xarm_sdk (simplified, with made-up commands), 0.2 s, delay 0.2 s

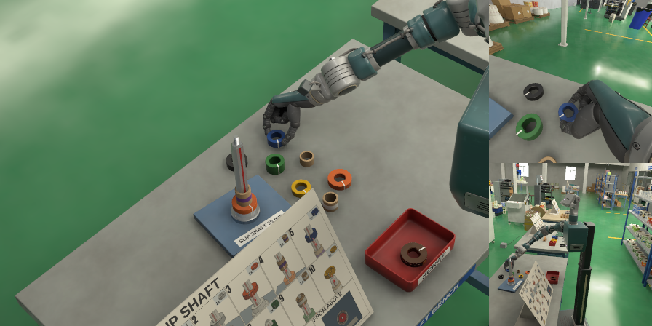R 602 -200 25, 11 49 -86, 97 -24 -1, 24, tips 15 20 124, 15 72 125, 7 45 63, -10 41 57, -22 41 52. Base. Camera -86 976 1396, 38 -57 -73, -87 -48 -8
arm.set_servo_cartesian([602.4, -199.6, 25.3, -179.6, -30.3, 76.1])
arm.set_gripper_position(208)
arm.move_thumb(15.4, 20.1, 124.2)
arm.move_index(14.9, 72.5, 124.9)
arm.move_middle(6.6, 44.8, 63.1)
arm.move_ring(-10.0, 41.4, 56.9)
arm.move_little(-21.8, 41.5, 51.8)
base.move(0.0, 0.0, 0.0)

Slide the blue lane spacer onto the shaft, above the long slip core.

arm.set_servo_cartesian([597.5, -171.1, 102.7, -179.8, -30.2, 80.6])
arm.set_gripper_position(75)
arm.move_thumb(16.3, 37.6, 120.3)
arm.move_index(17.0, 55.8, 121.1)
arm.move_middle(6.6, 45.1, 62.4)
arm.move_ring(-10.0, 42.2, 56.2)
arm.move_little(-21.5, 41.8, 51.4)
